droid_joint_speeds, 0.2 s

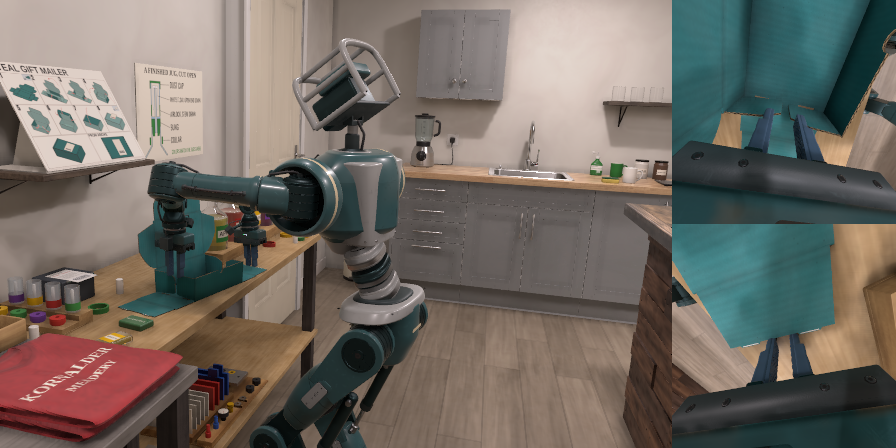R joints 78 41 -96 75 86 -78 -51, 523 -275 16, -6 -2 -100, 100 -8 -6, 17. L joints 94 22 -112 78 99 -70 -37, 527 104 75, 1 -1 -100, -100 2 -1, 28. Torso joints 345. Base. Camera -607 1353 574, 43 -88 -20, -89 -45 4

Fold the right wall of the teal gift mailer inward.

[-0.05, -0.21, 0.18, -0.67, 0.49, -0.38, -1.11, 0.85, 0.01, 0.00, 0.00, 0.01, 0.00, 0.00, 0.01, 0.70, 0.000, 0.000, 0.000, 0.00]
